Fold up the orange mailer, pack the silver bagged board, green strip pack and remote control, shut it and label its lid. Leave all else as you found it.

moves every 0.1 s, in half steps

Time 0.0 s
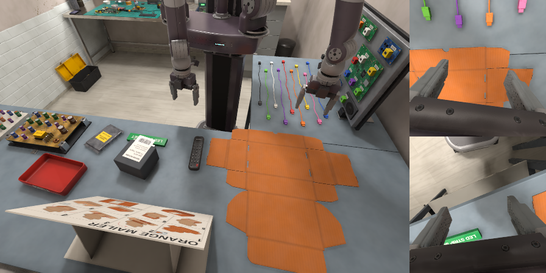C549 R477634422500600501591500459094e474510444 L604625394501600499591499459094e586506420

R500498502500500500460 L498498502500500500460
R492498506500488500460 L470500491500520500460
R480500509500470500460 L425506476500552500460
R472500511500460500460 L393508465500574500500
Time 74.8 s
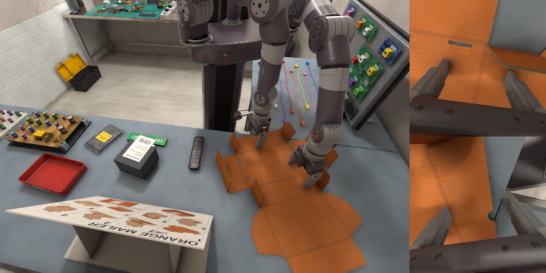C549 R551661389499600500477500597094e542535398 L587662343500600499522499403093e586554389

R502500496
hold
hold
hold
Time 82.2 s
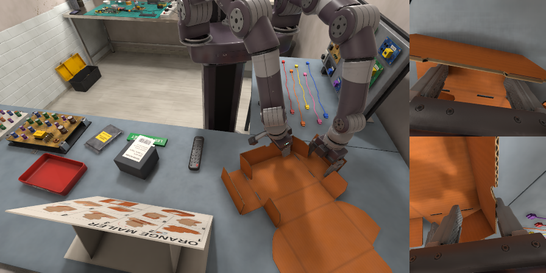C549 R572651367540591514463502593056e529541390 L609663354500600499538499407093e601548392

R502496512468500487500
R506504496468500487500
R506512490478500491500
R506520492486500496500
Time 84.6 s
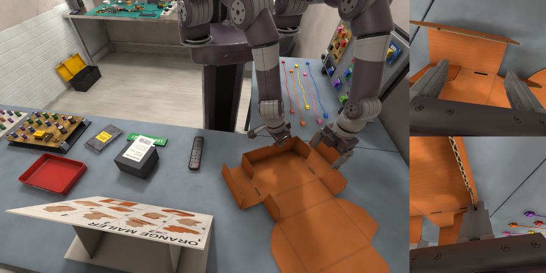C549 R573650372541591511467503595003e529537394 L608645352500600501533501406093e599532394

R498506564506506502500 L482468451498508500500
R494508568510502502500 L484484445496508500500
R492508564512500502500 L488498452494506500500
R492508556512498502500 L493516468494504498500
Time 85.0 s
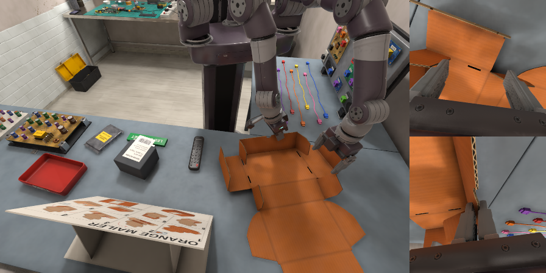C549 R574650381542590506475505597011e529535402 L604642345499600504527504404092e597536392

R492508548512498502500 L497532480492502498500
R491506536 L498542486
L498542490
L498528492
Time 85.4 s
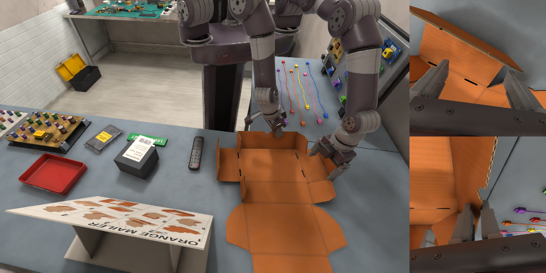C549 R573650385542591505478504598016e529535404 L604651344499600502526502404092e596544391

L498512494
L498502492
hold
hold
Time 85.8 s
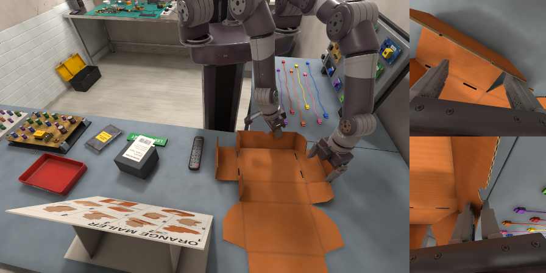C549 R573650385542591506479503598016e529535404 L604653344500600502527502404093e596546390

R495500522502488500500 L507498516
R495498524498488498500 L517498541
R497496522496490498500 L520494561
R497494518494492498500 L520488569
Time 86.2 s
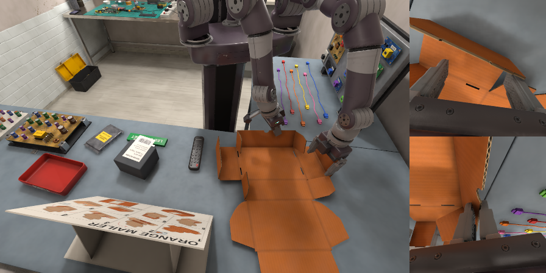C549 R573650387543590503477508597011e528535408 L607653352500600500527500404093e599540392

R495496516492494498500 L518484573500502500500
R495498516492494498500 L514482570
R496500514496492500500 L506476564
L502468552
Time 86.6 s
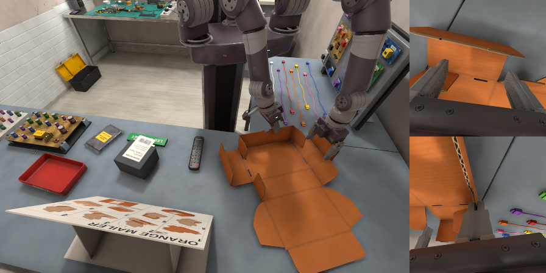C549 R573649389545589497476515596003e524535413 L610649366500600500526500403094e602529397

L501458528
L506452496
L532464451
L559484414
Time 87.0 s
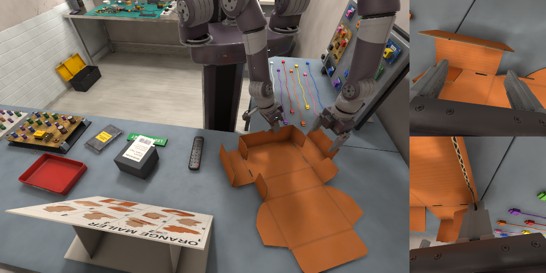C549 R573649389545589498474515596003e524535413 L613640365500600500526500403094e603523399

L567500404
L561506414
L538504449
hold
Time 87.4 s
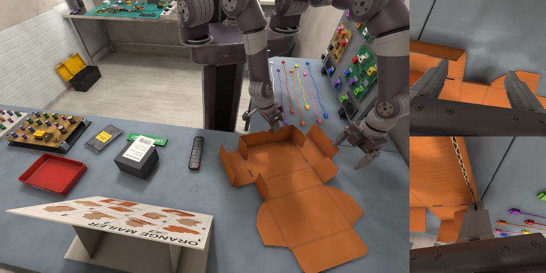C549 R573649389545589499474514596002e524535413 L625641348499600501526502403094e609536395

hold
hold
hold
hold
L500500500
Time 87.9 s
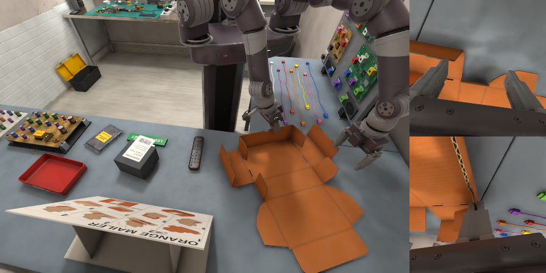C549 R573649389545589499474515596002e524535413 L625641348500600501526501403094e609536395

L500500498
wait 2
L498498502
hold
L500500500500500500460
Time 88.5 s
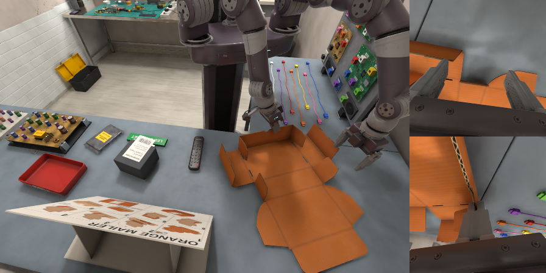C549 R573649389545589499474515596002e524535413 L625641348500600501526501403094e609536395

L502506498500500500460
L498518498498500500460
L488536498498500500460
L474540495500500500460
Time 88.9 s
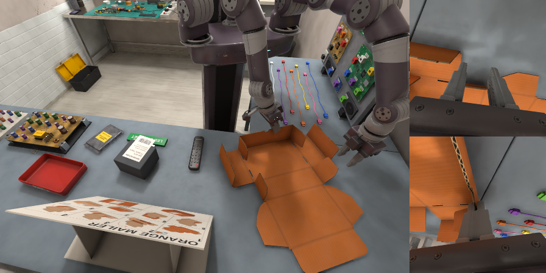C549 R573649389545589499474515596002e524535413 L625646347500600500526500403022e609540394

L464528493500500500478
L460508491
L458490491
L450482488
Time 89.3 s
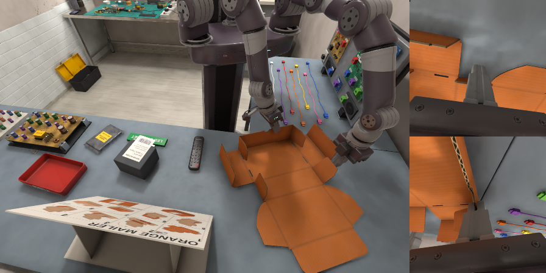C549 R573649389545589499474515596002e524535413 L617649345500600500526500403000e604543393

L438484486
L432498484
L434512484
L442526486500500500500
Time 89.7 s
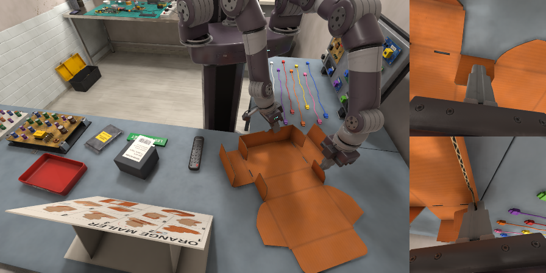C549 R573649389546589499475515596002e524535413 L603649341500600500526500403000e595543391

L452538488
L464544493
L478542495
L488538500
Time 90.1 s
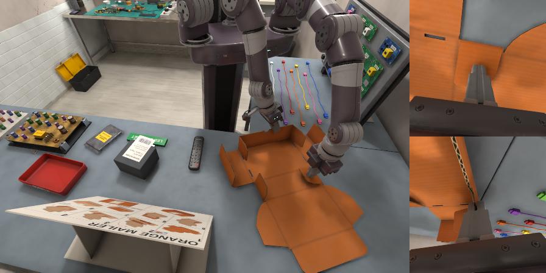C549 R573649389546589499474515596002e524535413 L595658339500600500526500403000e590553390

L494532502
L496522502
L498520500
hold
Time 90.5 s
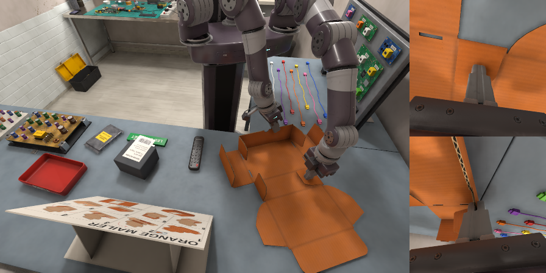C549 R572649389546589498475515596003e524535413 L594660339500600500526500403000e590557390

hold
R502500492506500506513e523488475 Le498516500
R507500484510500506500
R507504482512498506500
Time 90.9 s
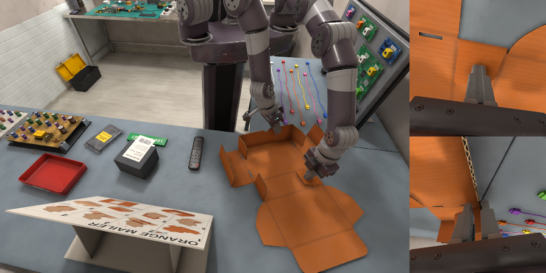C549 R573649388544590501475512596016e527534409 L594660338499600499526500403000e590558390

R504508486510498504500
R502508490506500504500
R500506492504500502500
hold
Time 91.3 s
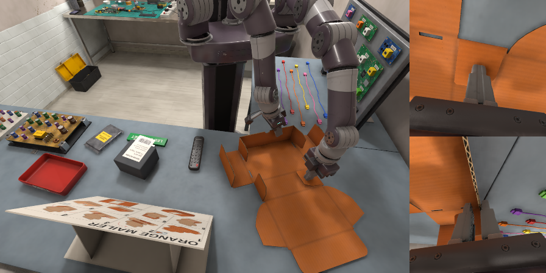C549 R574650386542591506474506596016e530535404 L594660338499600499526499403000e590557390

R500504496502500500500
hold
hold
R498504498502500500484 L498512506502498498540
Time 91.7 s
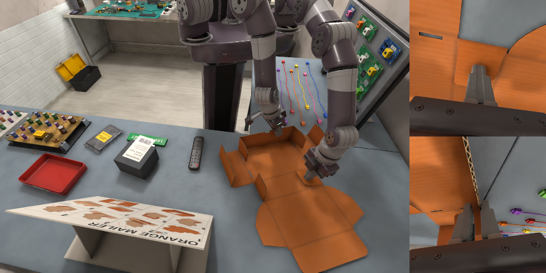C549 R574650386541591507474504596016e530535403 L594660338499600499526499403000e590557390

R498504502506500502500 L496506506502498498540
R498504502506500502500 L496502506502500498540
R498506510 L500498500500500500540
R498506510504498500500 L500496500500500500540
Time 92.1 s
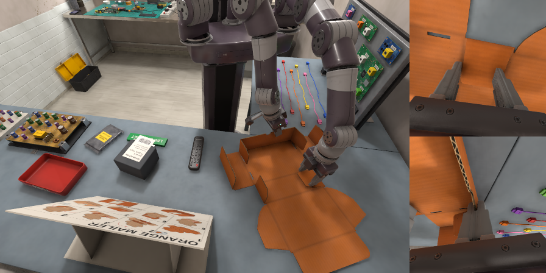C549 R574650385541591508475503597003e531534402 L593660339499600500526500403067e590555389

L502492500500500498528
L510474504
L520460509
L536462513
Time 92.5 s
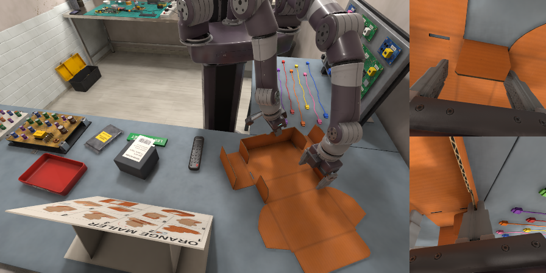C549 R574650386541591509474503597003e531534403 L596656339500600500526500403094e591550389

R498506510 L548474516
L544484513
L530492513
L514498508
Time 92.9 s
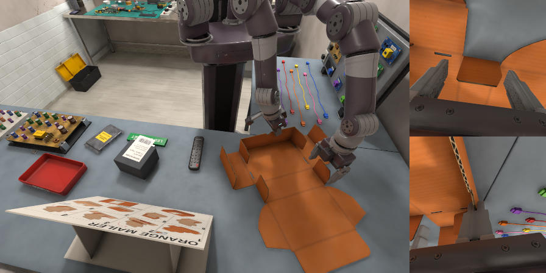C549 R574650386541591509474503597003e530534403 L605652342500600500526500403094e596545390

L504498504500500500500
hold
hold
L496506504500498500500
